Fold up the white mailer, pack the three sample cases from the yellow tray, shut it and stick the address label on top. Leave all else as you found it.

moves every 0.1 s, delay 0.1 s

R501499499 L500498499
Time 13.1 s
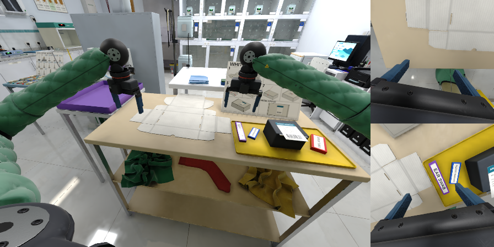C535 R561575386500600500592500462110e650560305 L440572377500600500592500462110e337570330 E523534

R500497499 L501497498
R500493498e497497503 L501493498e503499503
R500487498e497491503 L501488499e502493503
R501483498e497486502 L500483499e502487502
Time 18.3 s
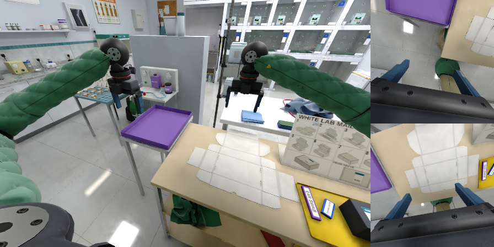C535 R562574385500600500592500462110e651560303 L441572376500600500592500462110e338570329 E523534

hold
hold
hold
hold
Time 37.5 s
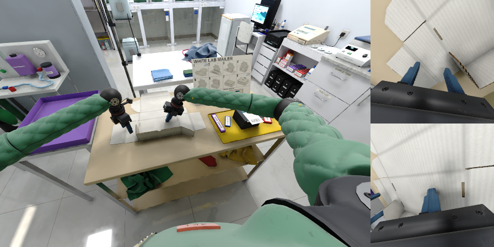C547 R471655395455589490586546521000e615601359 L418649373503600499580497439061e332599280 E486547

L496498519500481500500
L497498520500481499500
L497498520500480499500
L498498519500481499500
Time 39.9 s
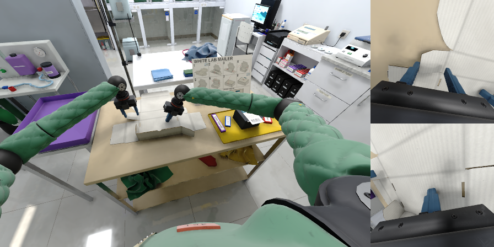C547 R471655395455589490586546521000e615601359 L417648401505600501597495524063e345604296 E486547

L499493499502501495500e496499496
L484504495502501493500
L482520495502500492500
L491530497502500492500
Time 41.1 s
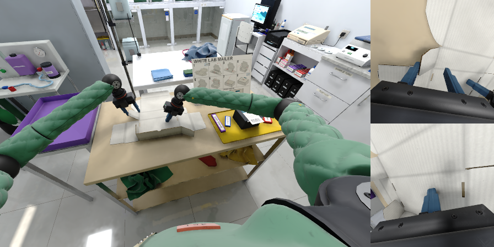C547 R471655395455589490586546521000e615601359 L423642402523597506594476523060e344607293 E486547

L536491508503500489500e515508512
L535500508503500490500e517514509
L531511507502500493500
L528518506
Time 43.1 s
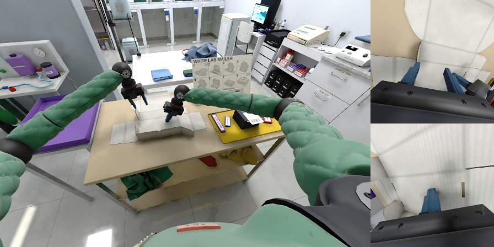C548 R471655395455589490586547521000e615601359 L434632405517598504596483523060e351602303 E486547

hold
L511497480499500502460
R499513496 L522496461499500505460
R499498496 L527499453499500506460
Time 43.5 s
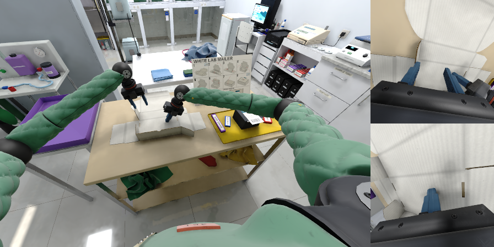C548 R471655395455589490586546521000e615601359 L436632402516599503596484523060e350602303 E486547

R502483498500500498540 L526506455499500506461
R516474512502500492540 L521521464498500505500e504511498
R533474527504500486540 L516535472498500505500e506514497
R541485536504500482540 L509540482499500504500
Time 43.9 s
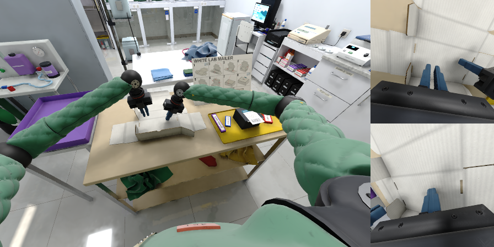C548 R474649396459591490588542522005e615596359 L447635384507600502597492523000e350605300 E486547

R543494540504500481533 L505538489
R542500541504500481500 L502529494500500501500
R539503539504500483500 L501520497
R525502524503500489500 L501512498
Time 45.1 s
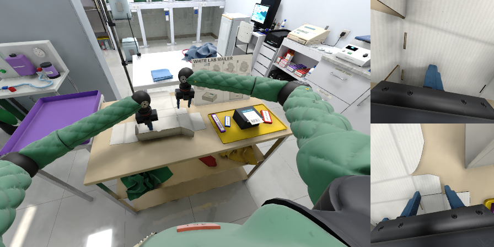C548 R497647419493600498597507524060e614584365 L449656379503600502597496523000e352613297 E486547

hold
R499498499
R498497498
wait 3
R499513499500501499500
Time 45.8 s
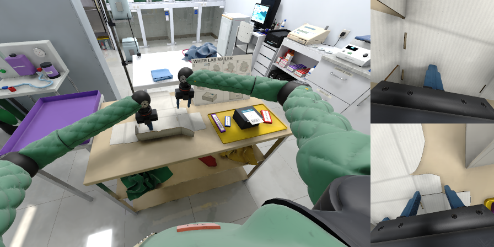C548 R497647419493600498597507524060e614584365 L449656379503600502597496523000e352614297 E486547

R499525498
R498522498500501500500
R497510499
R494504497
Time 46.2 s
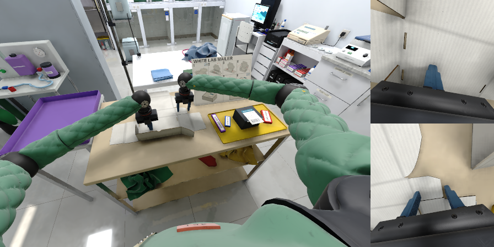C548 R496655419493600498597507522060e613587364 L449655379503600502597496523000e352613297 E486547

R491500497
R491496497
R494491498
R494487497
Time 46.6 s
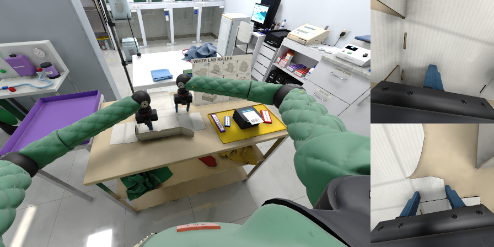C548 R494655419494600499597506522063e611587365 L449656379503600502597497523000e352613297 E486547

R493485497
R491484497
R489483496500500501507
R486482496
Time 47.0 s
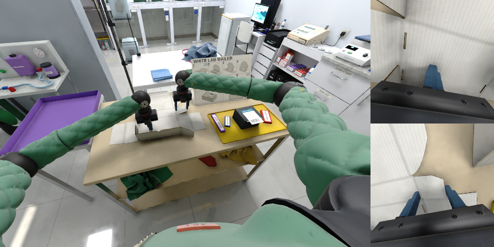C548 R493650418495600499597505522063e610585366 L449655379503600502597497523000e352613297 E486547

R487485496
R501492499499499505500
R517502502498499508500
R519519503498500509500
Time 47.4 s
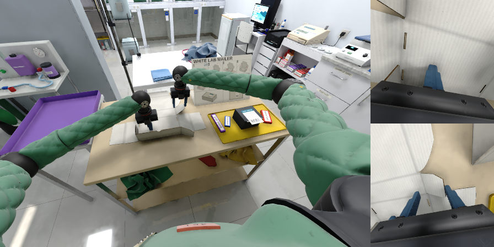C548 R492644418493600499597507523060e610583367 L449656379503600502597496524000e352614297 E486547

R509530501498500507500
R497524499499500504500
R490506498
R489488497
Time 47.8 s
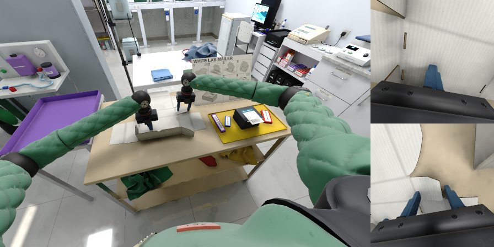C548 R496654419484599496596517522060e616589362 L449655379503600502597496523000e352613297 E486547

R490477496500500501500 L500514496499500500500
R482469495499500505500
R474466494498500509500
R466471492498500511500
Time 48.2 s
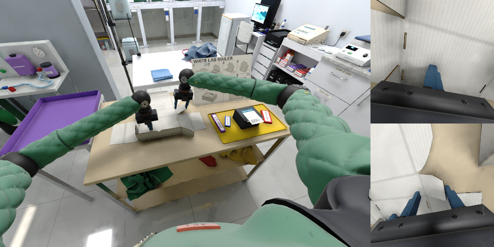C548 R491646418481598495596520522061e614587364 L449655379503600502597497523000e352613297 E486547

R463481491498500511500
R463491491498500510500
R465500491497500510500e481513504
R468511492498500507500
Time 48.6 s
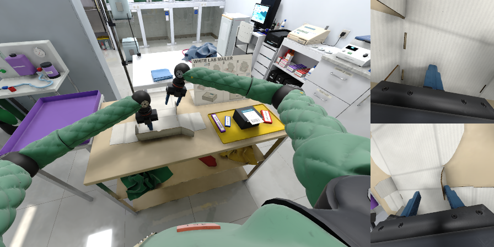C548 R476638415466594492591535521060e609589365 L449655379503600502597497523000e352613297 E486547

R472519493
R479521494
R487518496
R493513497
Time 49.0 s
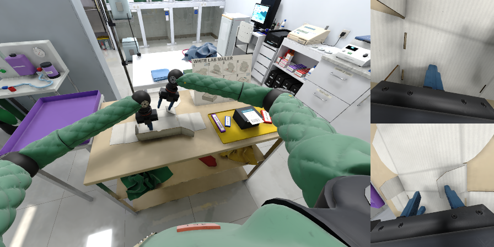C548 R465645412461592491589540520060e602594366 L450655379503600502597496523000e352613297 E486547

R497509498
R499504499
R501499500500500499500
R509485502498499493500
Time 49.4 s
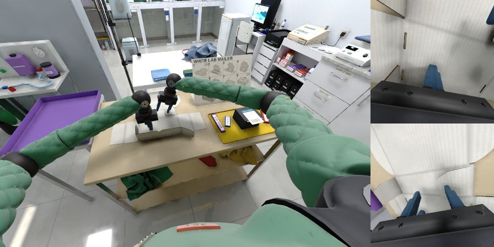C548 R463649411461592491589540520060e601596366 L450655379503600502597496523000e352613297 E486547

R518474504496498487500
R520477504496497486500
R519488503496498488500
R518493503496498489500
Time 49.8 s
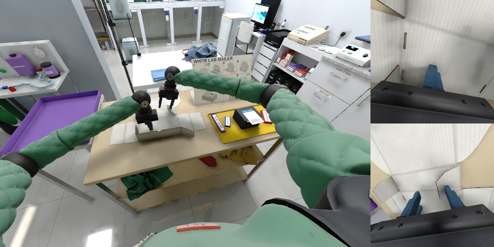C548 R469642413474596486593528521060e599589369 L450656379503600502597496523000e352614297 E486547

R519494505496499490480
R526499510493498488500
R533504515490498485477
R523504514490499485500
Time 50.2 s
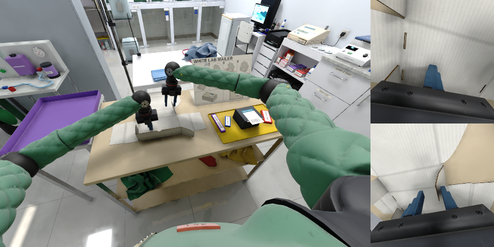C548 R478641415490597479596515522040e597584371 L450655379503600502597496523000e352614297 E486547

R508502509491499487500
R500499504495499492500
R499498501
R500499499500500499500
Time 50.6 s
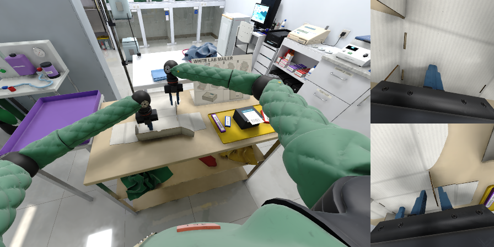C548 R484642420507594467597500523030e589581374 L450655379503600502597496524000e353613297 E486547

hold
R500499499500500500494
hold
hold
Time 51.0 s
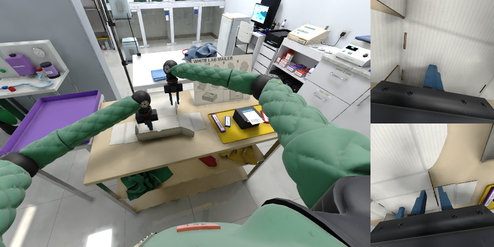C548 R484642420508594467597500523030e588581374 L450655379503600502597496523000e352613297 E486547

hold
R500499499500500500494
hold
R500499499500500500494
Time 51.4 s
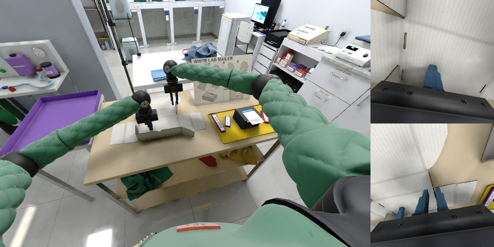C548 R484642420508594467597500523018e588581374 L450655379503600502597496523000e352613297 E486547

hold
R500499500500500500497
hold
R500499499500500500497
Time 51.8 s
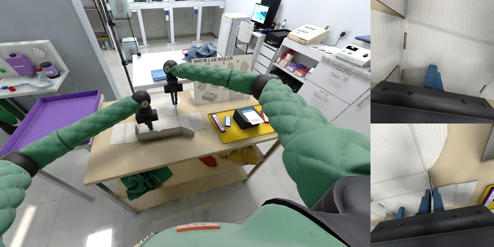C548 R484642420508594466597500523007e588581374 L450655379503600502597496523000e352613297 E486547

hold
hold
R501497495503500501500
R502494491506500501497
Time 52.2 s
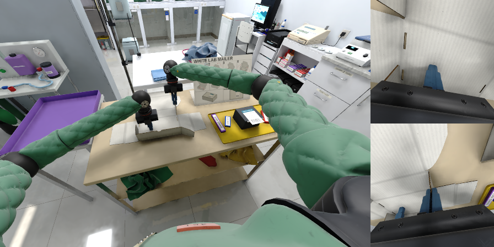C548 R484642420508594467597500523002e588581374 L450655379503600502597496523000e352613297 E486547

R504491484509500502500
R505490479511500503500
R505491475513500503504
R505493472513499503500
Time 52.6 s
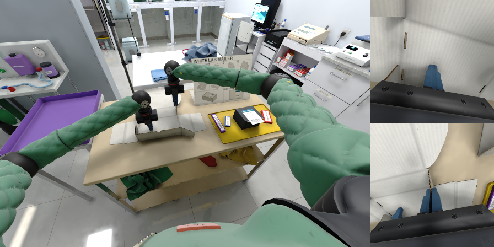C548 R485639414504598483598500522002e597580372 L450655378503600501597496523000e352613297 E486547

R504497470514499504500
R503501470513499504500
R503507470513499504504
R503513473513498504500
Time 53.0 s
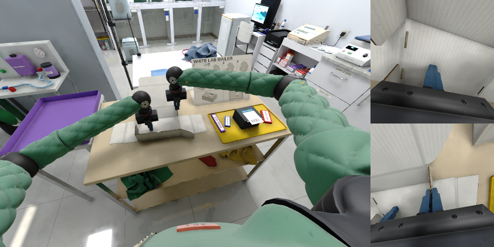C547 R488639404500600505598499521004e608579369 L450656378503600501597496523000e352614297 E486547

R503518476514498503500
R502521480513499503500
R500525487507499502500
R499527495
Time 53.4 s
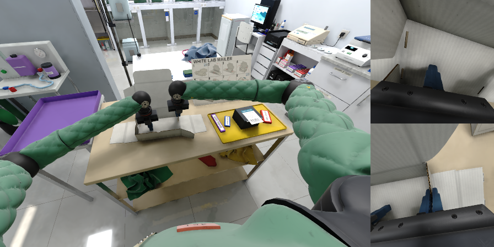C547 R489645396496597525598499521004e615582366 L450656379503600501597496523000e352614298 E486547

R498525500
R498523501500499501500
R498518501
R498513501
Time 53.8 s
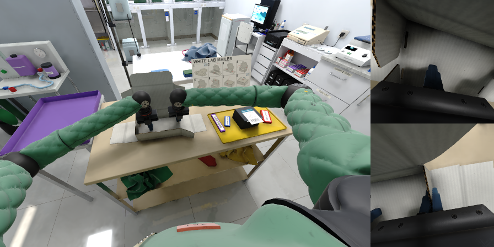C547 R489653395495597526598499521004e616586364 L450656379503600501597496523000e352614298 E486547

R499511500
R499510500
R499510499
R499512499
